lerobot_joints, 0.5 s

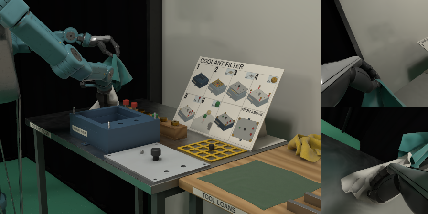R joints 46 5 -54 50 54 -43 -28, 536 -6 16, 2 1 -100, 58 82 2, 12, tips 15 33 123, 21 60 125, 4 61 125. L joints 47 20 -37 73 37 -30 24, 676 102 238, 41 -47 -78, -86 9 -50, 0, tips 15 -41 123, 22 -53 125, 4 -53 123. Torso joints 418. Base. Camera -447 -1663 511, 60 76 -24, 79 -62 0
{"right_j1.pos": 45.8, "right_j2.pos": 5.0, "right_j3.pos": -54.2, "right_j4.pos": 50.5, "right_j5.pos": 53.8, "right_j6.pos": -43.2, "right_j7.pos": -28.2, "right_grip.pos": 13, "right_thumb_x.pos": 15.4, "right_thumb_y.pos": 33.5, "right_thumb_z.pos": 123.5, "right_index_x.pos": 20.7, "right_index_y.pos": 60.0, "right_index_z.pos": 124.8, "right_middle_x.pos": 4.2, "right_middle_y.pos": 61.4, "right_middle_z.pos": 124.7, "left_j1.pos": 46.7, "left_j2.pos": 19.7, "left_j3.pos": -37.5, "left_j4.pos": 73.2, "left_j5.pos": 37.4, "left_j6.pos": -29.6, "left_j7.pos": 24.0, "left_grip.pos": 0, "left_thumb_x.pos": 14.7, "left_thumb_y.pos": -40.6, "left_thumb_z.pos": 123.4, "left_index_x.pos": 21.6, "left_index_y.pos": -53.1, "left_index_z.pos": 124.6, "left_middle_x.pos": 4.5, "left_middle_y.pos": -52.9, "left_middle_z.pos": 123.4, "t1.pos": 418.0, "forward.pos": 0.0, "left.pos": 0.0, "turn_left.pos": 0.0}

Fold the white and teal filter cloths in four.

{"right_j1.pos": 45.6, "right_j2.pos": 4.7, "right_j3.pos": -54.4, "right_j4.pos": 49.4, "right_j5.pos": 54.0, "right_j6.pos": -43.2, "right_j7.pos": -28.8, "right_grip.pos": 16, "right_thumb_x.pos": 14.7, "right_thumb_y.pos": 30.8, "right_thumb_z.pos": 124.2, "right_index_x.pos": 21.0, "right_index_y.pos": 61.2, "right_index_z.pos": 125.2, "right_middle_x.pos": 4.2, "right_middle_y.pos": 61.9, "right_middle_z.pos": 124.8, "left_j1.pos": 48.5, "left_j2.pos": 20.6, "left_j3.pos": -38.5, "left_j4.pos": 74.1, "left_j5.pos": 37.6, "left_j6.pos": -31.0, "left_j7.pos": 25.9, "left_grip.pos": 0, "left_thumb_x.pos": 17.3, "left_thumb_y.pos": -55.8, "left_thumb_z.pos": 117.3, "left_index_x.pos": 20.3, "left_index_y.pos": -44.1, "left_index_z.pos": 120.1, "left_middle_x.pos": 4.6, "left_middle_y.pos": -50.5, "left_middle_z.pos": 122.5, "t1.pos": 417.5, "forward.pos": 0.2, "left.pos": 0.0, "turn_left.pos": 0.0}
